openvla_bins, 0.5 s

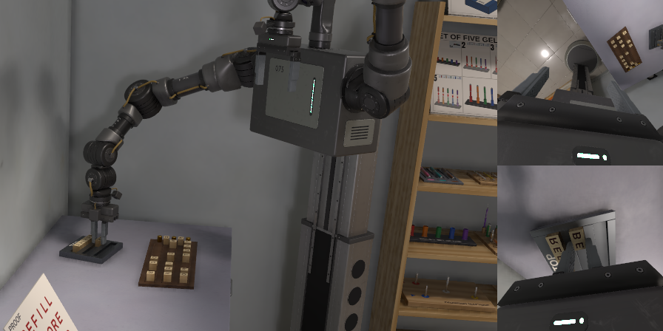R -484 240 2103, -8 97 24, 97 14 -22, 21. L 66 -203 1608, -8 97 24, -63 -24 74, 110. Camera 1562, 8 -97 -24

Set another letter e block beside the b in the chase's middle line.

128 128 127 127 128 129 83 128 128 128 128 128 128 255
